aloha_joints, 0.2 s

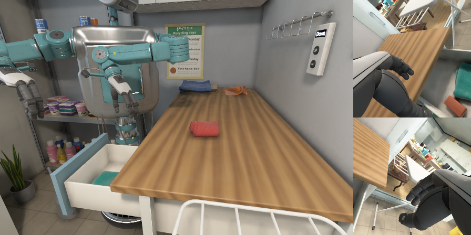R joints 57 73 -48 120 74 -45 10, 506 -261 1007, 22 16 -96, 79 55 27, 28, tips 15 25 124, 21 68 126, 5 68 126. L joints 93 -3 -97 110 60 -115 140, 382 -27 942, 0 1 -100, -86 -51 0, 79, tips 15 0 124, 21 -93 126, 4 -94 126. Torso joints 292. Base. Camera 1060 -68 1163, -88 33 -36, 36 93 -2
[1.627, -0.045, -1.689, 1.924, 1.052, -2.013, 2.435, 0.82, 0.015, 0.000, 0.124, 0.021, -0.093, 0.126, 0.004, -0.094, 0.126, 0.994, 1.281, -0.836, 2.090, 1.290, -0.783, 0.172, 0.29, 0.015, 0.025, 0.124, 0.021, 0.068, 0.126, 0.005, 0.068, 0.126, 0.292, 0.000, 0.000, 0.000]

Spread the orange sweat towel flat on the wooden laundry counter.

[1.627, -0.044, -1.689, 1.924, 1.052, -2.012, 2.434, 0.82, 0.016, 0.000, 0.124, 0.021, -0.093, 0.125, 0.004, -0.094, 0.125, 0.995, 1.279, -0.837, 2.089, 1.289, -0.784, 0.172, 0.29, 0.015, 0.026, 0.124, 0.021, 0.068, 0.125, 0.005, 0.068, 0.126, 0.292, -0.001, 0.002, 0.041]
